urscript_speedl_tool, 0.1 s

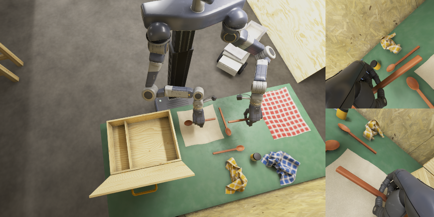R 243 1146 381, 0 100 0, 15 0 -99, 2, tips 18 34 106, 18 58 108, 6 44 65, -10 42 58, -21 41 52. L 515 1036 357, 0 100 0, -13 0 99, 3, tips 18 -33 107, 18 -58 107, 6 -45 64, -10 -42 57, -22 -41 53. Base. Camera 2060, 0 92 39, 100 0 0

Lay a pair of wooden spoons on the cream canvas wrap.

speedl(in_tool([0.009, 0.009, 0.091, 0.00, 0.00, 0.00]), a=5) # right
rq_move(255) # right
set_thumb([0.000, 0.000, 0.000]) # right
set_index([0.000, 0.000, 0.000]) # right
set_middle([0.000, 0.000, 0.000]) # right
set_ring([0.000, 0.000, 0.000]) # right
set_little([0.000, 0.000, 0.000]) # right
speedl(in_tool([0.000, 0.000, 0.000, 0.00, 0.00, 0.00]), a=5) # left
rq_move(255) # left
set_thumb([0.000, 0.000, 0.000]) # left
set_index([0.000, 0.000, 0.000]) # left
set_middle([0.000, 0.000, 0.000]) # left
set_ring([0.000, 0.000, 0.000]) # left
set_little([0.000, 0.000, 0.000]) # left
set_base([0.000, 0.000, 0.00])
